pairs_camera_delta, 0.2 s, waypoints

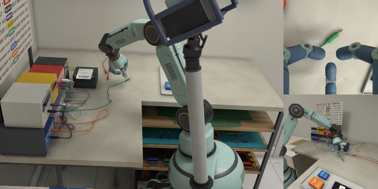R -102 -115 1708, 24 51 82, 97 -12 -21, 20, tips 0 -18 133, 16 9 133, -15 9 132. Base. Camera 1683, 6 -86 -51

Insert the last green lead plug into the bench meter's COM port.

position x=+0 y=+1 z=+0 rotation rx=+0.5 ry=+0.4 rz=-0.2 grip=+1 thumb thumb_x=+0 thumb_y=+0 thumb_z=+0 index index_x=+1 index_y=+0 index_z=+0 middle middle_x=+0 middle_y=+0 middle_z=+0 | base forward=+0 left=+0 turn_left=+0.0
